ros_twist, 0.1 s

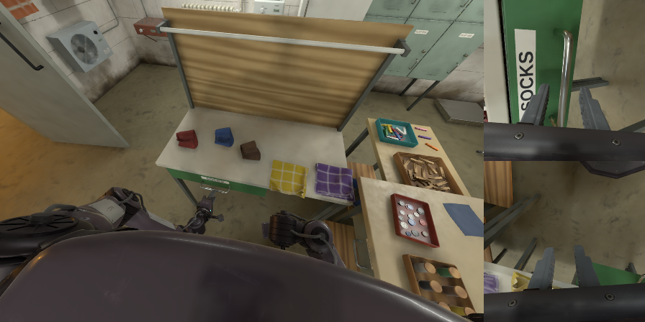R 271 -95 900, 22 -13 -97, -25 95 -18, 24. L 415 229 714, 88 -2 -47, -47 1 -88, 37. Base. Head 12 56. Camera 122 15 1535, 55 11 -83, 20 -98 0

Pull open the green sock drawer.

right_twist: {linear: {x: 0.000, y: 0.000, z: 0.000}, angular: {x: 0.00, y: 0.00, z: 0.00}}
right_gripper: {position: 0.024}
left_twist: {linear: {x: 0.052, y: 0.007, z: -0.038}, angular: {x: 0.00, y: 0.00, z: 0.00}}
left_gripper: {position: 0.036}
cmd_vel: {linear: {x: 0.000, y: 0.000}, angular: {z: 0.00}}
head: {pan: 0.00, tilt: 0.00}
